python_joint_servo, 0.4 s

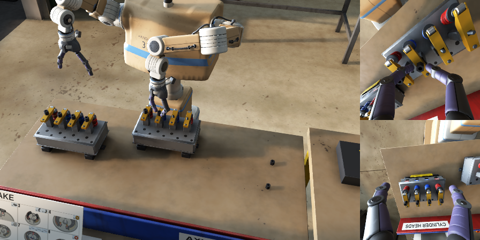R joints 143 43 -116 118 -84 37 69, 325 -307 298, 0 0 -100, 0 100 0, 126, tips 0 -74 146, 0 74 147. L joints 116 4 -105 106 -70 20 76, 330 71 180, 0 0 -100, 44 90 0, 24, tips 0 20 146, 0 -20 146. Torso joints 505. Base. Camera 1322 510 1142, -69 -24 -68, -34 94 1
right.servo_j([2.501, 0.750, -2.029, 2.068, -1.458, 0.653, 1.201])
right.gripper.move(0.126)
right.move_thumb(0.000, -0.074, 0.146)
right.move_index(0.000, 0.074, 0.147)
left.servo_j([2.031, 0.062, -1.838, 1.842, -1.221, 0.358, 1.326])
left.gripper.move(0.024)
left.move_thumb(0.000, 0.020, 0.146)
left.move_index(0.000, -0.020, 0.146)
torso.move(0.505)
base.move(0.000, 0.000, 0.000)

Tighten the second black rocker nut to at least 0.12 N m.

left.servo_j([2.033, 0.059, -1.837, 1.844, -1.222, 0.356, 1.333])
left.gripper.move(0.017)
left.move_thumb(0.000, 0.016, 0.146)
left.move_index(0.000, -0.016, 0.146)
